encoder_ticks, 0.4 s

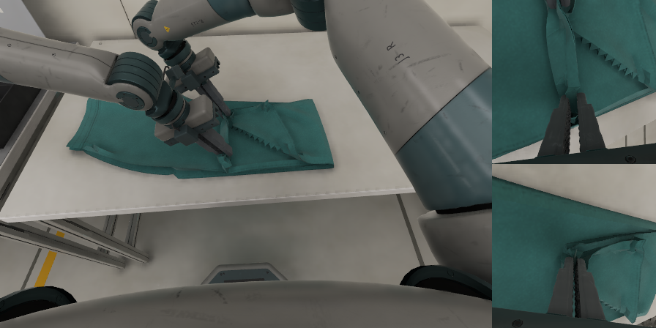R joints 105 -12 -120 68 -67 95 71, 596 37 39, -8 -48 -87, 1 -88 48, 4. L joints 100 39 -108 134 79 -48 100, 455 36 39, 8 -48 -87, 1 -88 48, 11. Torso joints 582. Base. Head -3 57. Camera 125 -1 493, 54 -3 -84, -5 -100 0
3243,1915,677,2821,1282,3127,2858,4,3190,2493,816,3571,2944,1500,3183,11,582,0,0,2048,2016,2699

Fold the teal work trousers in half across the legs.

3245,1908,681,2809,1286,3136,2853,48,3197,2504,818,3578,2951,1499,3176,48,582,0,0,2048,2014,2699
